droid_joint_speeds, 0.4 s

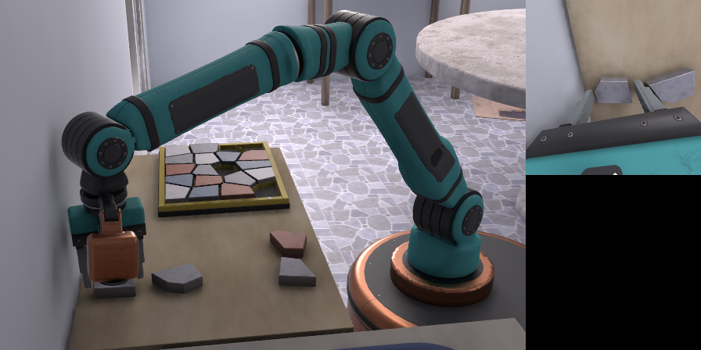R joints -38 33 68 0 79 -69, 773 566 829, 0 0 -100, -95 -30 0, 71. Camera 548 1505 1423, -2 -91 -41, -100 2 -1

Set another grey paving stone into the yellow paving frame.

[0.00, -0.01, -0.05, 0.00, 0.06, 0.00, 0.48]
